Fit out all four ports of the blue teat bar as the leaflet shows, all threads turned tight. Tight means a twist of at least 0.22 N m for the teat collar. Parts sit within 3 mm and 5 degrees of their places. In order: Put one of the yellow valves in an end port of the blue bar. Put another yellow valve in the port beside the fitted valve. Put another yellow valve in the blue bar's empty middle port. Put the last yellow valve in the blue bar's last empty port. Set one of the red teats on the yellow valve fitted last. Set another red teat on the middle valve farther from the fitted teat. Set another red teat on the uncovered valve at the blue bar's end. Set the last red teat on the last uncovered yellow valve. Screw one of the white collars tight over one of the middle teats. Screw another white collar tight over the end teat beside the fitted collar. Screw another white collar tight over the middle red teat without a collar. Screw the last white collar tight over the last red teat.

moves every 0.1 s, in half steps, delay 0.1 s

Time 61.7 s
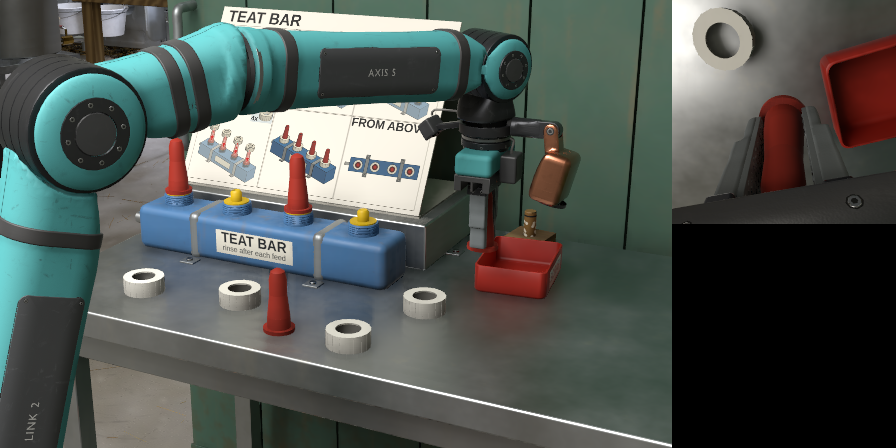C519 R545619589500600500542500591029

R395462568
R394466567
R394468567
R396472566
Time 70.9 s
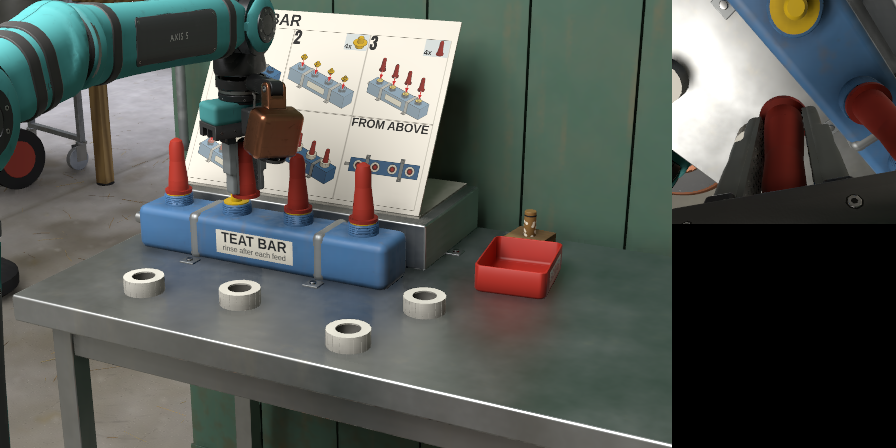C519 R466610622501600500584499555029

R478504577502524501500
R487506542502514501500
hold
hold
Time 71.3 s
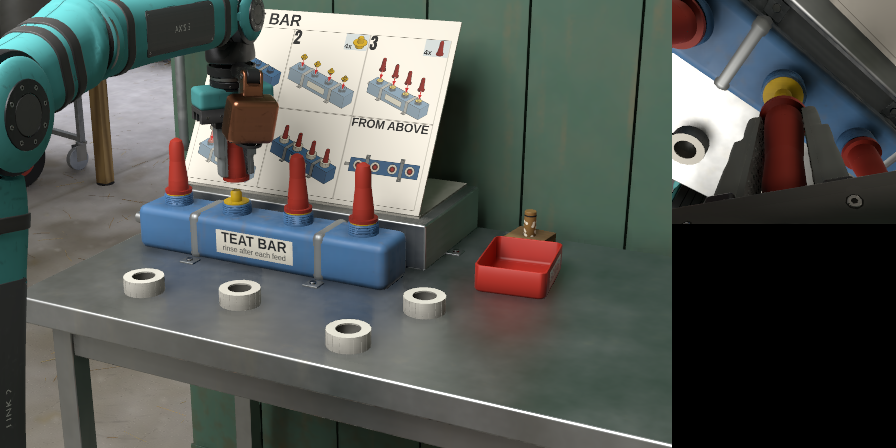C519 R462610637501600499592500540029

hold
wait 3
R501496496
hold
hold
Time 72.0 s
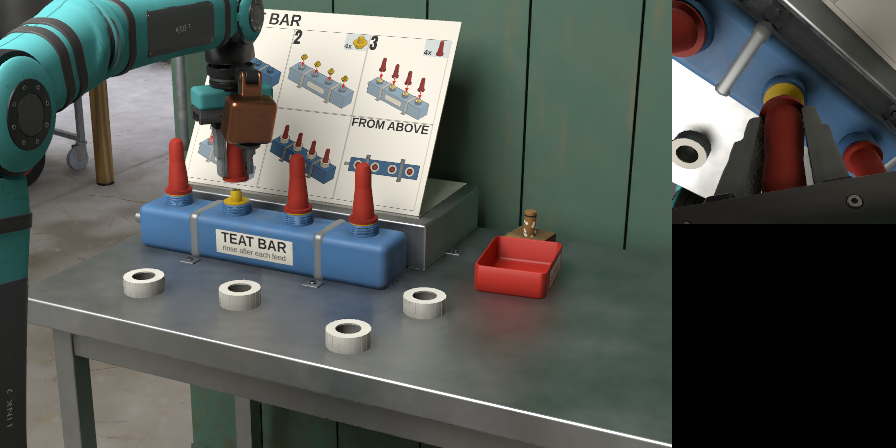C519 R462610638500600500592500539029

hold
R499508497
R499518497
R499522497
R499520497
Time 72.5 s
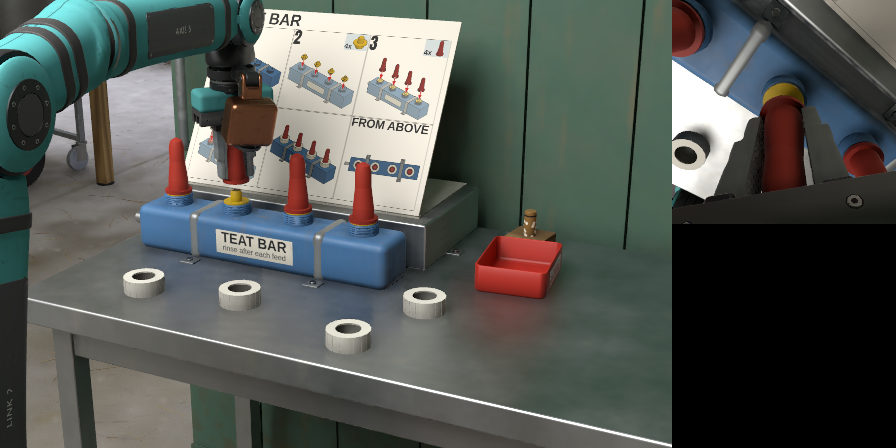C519 R462612638500600500592500539029

R499518497
R501514498
R501512498
R501512498
